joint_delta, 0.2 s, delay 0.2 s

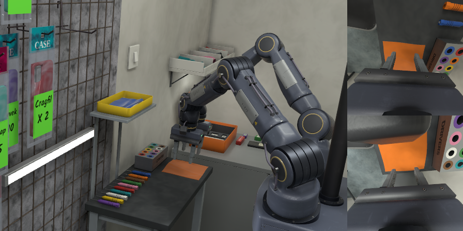R joints 10 42 3 92 -27 45 -84, 519 -256 67, 4 6 -100, 99 9 4, 50. L joints -41 70 -9 65 -9 54 -42, 509 -145 67, 5 -4 -100, 99 9 4, 50. Torso joints 507. Base. Camera -66 1416 713, 36 -89 -28, -91 -40 10

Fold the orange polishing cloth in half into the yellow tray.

R505560487476489483505500 L527550512475505484488500 B500500500
